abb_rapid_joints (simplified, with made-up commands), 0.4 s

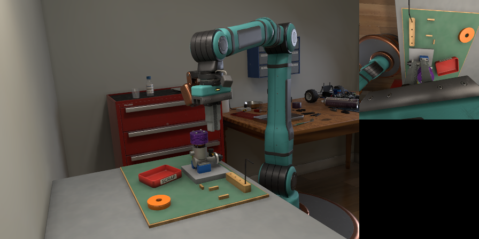R joints -35 -9 106 0 83 107, 472 292 170, 0 1 -100, 95 32 0, 11. Camera 803 1072 372, -28 -94 -20, -95 30 -8
MoveAbsJ [-35.3,-9.1,105.7,0.3,82.8,106.8], v10, fine, tool0;
g_MoveTo 11.4;

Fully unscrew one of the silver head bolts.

MoveAbsJ [-31.2,-10.0,106.2,-0.3,83.7,159.2], v100, fine, tool0;
